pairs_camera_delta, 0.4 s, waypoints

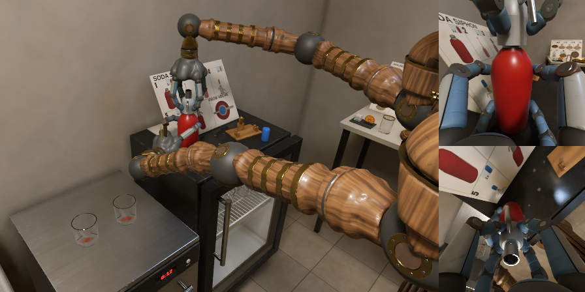R -117 -160 1231, -6 86 51, 61 44 -66, 42, tips 0 -31 178, 30 -2 178, 3 31 178, -32 2 178. L -128 -51 1290, 46 -44 77, 67 -40 -63, 110, tips 0 66 178, 66 -1 179, 2 -64 178, -64 2 178. Base. Camera 724, 6 -85 -52

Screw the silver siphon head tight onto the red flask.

R: position x=+0 y=-1 z=+0 rotation rx=-2.6 ry=+36.3 rz=+22.0 grip=-15 thumb thumb_x=+0 thumb_y=+25 thumb_z=-14 index index_x=-37 index_y=+4 index_z=-23 middle middle_x=-5 middle_y=-36 middle_z=-22 ring ring_x=+38 ring_y=-3 ring_z=-23 | L: position x=+0 y=+1 z=+0 rotation rx=-0.1 ry=-0.2 rz=-0.1 grip=-15 thumb thumb_x=+1 thumb_y=-28 thumb_z=-7 index index_x=-41 index_y=+10 index_z=-13 middle middle_x=-10 middle_y=+38 middle_z=-12 ring ring_x=+36 ring_y=-13 ring_z=-11 | base forward=+0 left=+0 turn_left=+0.0
